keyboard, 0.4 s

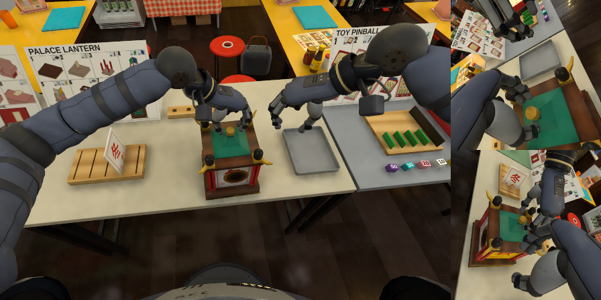R 149 380 325, 0 100 0, -94 0 35, 37, tips 15 20 124, 24 73 125, 6 73 125, -10 40 66, -22 39 60. L 14 439 366, 0 100 0, -94 0 -35, 38, tips 15 -20 124, 24 -73 126, 6 -73 125, -10 -40 66, -22 -39 60. Base. Head 0 56. Camera 693, 0 83 56, 100 0 0

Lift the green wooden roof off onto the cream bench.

R> x1 L> d1 f9 x23 thumb 0 -11 0 index 1 11 1 middle 0 9 0
